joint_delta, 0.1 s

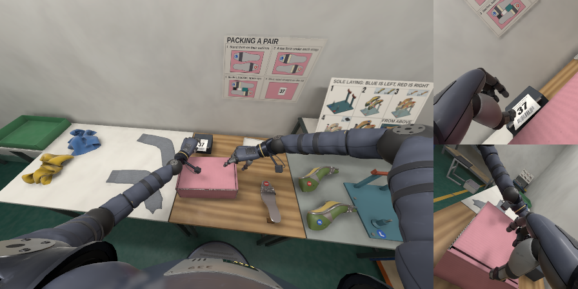R joints 86 31 -129 83 2 36 63, 482 -41 183, -4 36 -93, -10 93 37, 55, tips 15 -1 125, 15 94 125, 6 44 74, -10 40 66, -22 39 59. L joints 19 29 -43 81 -58 -16 91, 639 167 129, 66 -11 -74, -70 26 -67, 14, tips 15 -26 124, 15 -67 125, 6 -43 74, -10 -40 66, -21 -39 60. Torso joints 861. Base. Head 6 50. Camera 126 8 768, 63 6 -77, 10 -100 0

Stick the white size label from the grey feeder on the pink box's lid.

R500486498458488566493501t501500500i500500500m500500500r500500499l500500500 L530504443534657368423504t501503500i500498500m500500499r500500499l500500500 B500500500 E499500
